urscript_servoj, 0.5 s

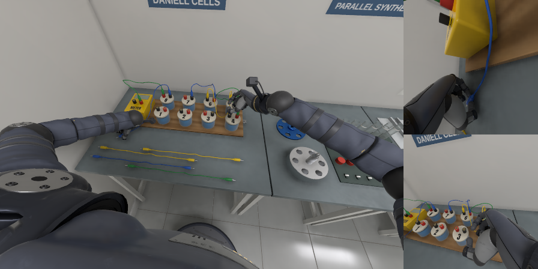R joints 71 24 -81 91 56 -39 79, 591 90 212, -11 67 -74, 99 17 0, 9, tips 18 30 106, 18 64 107, 7 44 74, -10 41 66, -21 39 59. L joints 37 66 -68 85 27 -85 78, 408 586 1, -45 30 -84, -56 -83 0, 3, tips 17 -34 107, 18 -60 108, 6 -44 74, -10 -41 66, -21 -39 60. Torso joints 791. Base. Camera 119 26 644, 56 21 -80, 35 -94 0
servoj([1.2462, 0.4177, -1.4178, 1.5816, 0.9705, -0.6886, 1.3716]) # right
rq_move(231) # right
set_thumb([0.018, 0.030, 0.106]) # right
set_index([0.018, 0.064, 0.107]) # right
set_middle([0.007, 0.044, 0.074]) # right
set_ring([-0.010, 0.041, 0.066]) # right
set_little([-0.021, 0.039, 0.059]) # right
servoj([0.6406, 1.1542, -1.1783, 1.4823, 0.4760, -1.4888, 1.3561]) # left
rq_move(248) # left
set_thumb([0.017, -0.034, 0.107]) # left
set_index([0.018, -0.060, 0.108]) # left
set_middle([0.006, -0.044, 0.074]) # left
set_ring([-0.010, -0.041, 0.066]) # left
set_little([-0.021, -0.039, 0.060]) # left
set_torso([0.791])
set_base([0.000, 0.000, 0.0000])

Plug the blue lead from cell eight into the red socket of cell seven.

set_index([0.018, 0.065, 0.107]) # right
set_little([-0.021, 0.039, 0.060]) # right
servoj([0.6390, 1.1527, -1.1799, 1.4805, 0.4779, -1.4871, 1.3555]) # left
rq_move(254) # left
set_thumb([0.018, -0.039, 0.103]) # left
set_index([0.019, -0.053, 0.104]) # left
set_middle([0.006, -0.044, 0.069]) # left
set_ring([-0.010, -0.041, 0.061]) # left
set_little([-0.020, -0.039, 0.055]) # left
set_base([0.000, 0.000, 0.0003])
